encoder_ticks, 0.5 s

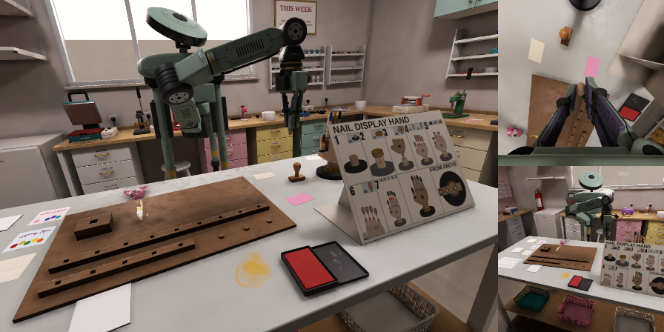R joints 21 118 -72 90 -60 106 -33, 633 245 253, -1 0 -100, 94 35 -1, 15. Torso joints 610. Base. Camera 1282 -126 378, -89 31 -34, 34 94 -6
2289,3388,1226,3070,1362,3252,1670,15,610,0,0,2048

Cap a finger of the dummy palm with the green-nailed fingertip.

2056,3438,1163,2905,1365,3278,1726,0,610,0,0,2048
